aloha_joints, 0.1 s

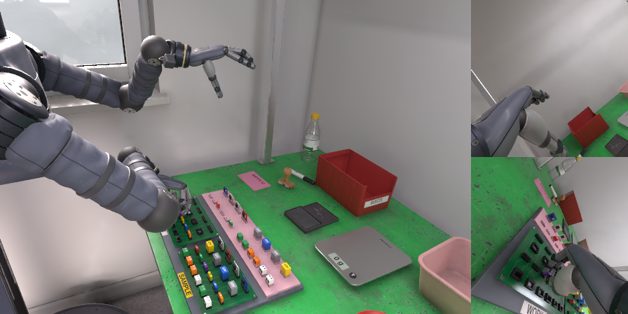R joints 43 5 -92 95 1 -114 81, 411 -9 786, 4 -44 -90, 99 -10 9, 0, tips 11 41 122, 23 53 125, 6 56 125, -10 43 56, -22 42 51. L joints 60 13 -50 117 4 -83 47, 585 -26 1192, 64 -18 -74, -71 20 -67, 96, tips 15 12 123, 21 -106 124, 4 -106 125, -13 -107 122, -28 -104 102. Torso joints 725. Base. Camera 164 -823 1421, 42 78 -46, 89 -46 3
[1.042, 0.231, -0.869, 2.037, 0.065, -1.441, 0.822, 1.00, 0.015, 0.012, 0.123, 0.021, -0.106, 0.124, 0.004, -0.106, 0.125, -0.013, -0.107, 0.122, -0.028, -0.104, 0.102, 0.752, 0.091, -1.613, 1.656, 0.013, -1.992, 1.412, 0.00, 0.011, 0.041, 0.122, 0.023, 0.053, 0.125, 0.006, 0.056, 0.125, -0.010, 0.043, 0.056, -0.022, 0.042, 0.051, 0.725, 0.000, 0.000, 0.000]

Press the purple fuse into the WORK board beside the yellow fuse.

[1.045, 0.230, -0.867, 2.034, 0.069, -1.441, 0.820, 1.00, 0.015, 0.012, 0.123, 0.021, -0.106, 0.124, 0.004, -0.106, 0.125, -0.013, -0.107, 0.122, -0.028, -0.104, 0.102, 0.767, 0.089, -1.620, 1.655, 0.048, -1.993, 1.413, 0.00, 0.012, 0.041, 0.122, 0.023, 0.052, 0.125, 0.006, 0.055, 0.125, -0.010, 0.043, 0.056, -0.022, 0.042, 0.052, 0.724, 0.000, 0.000, 0.000]
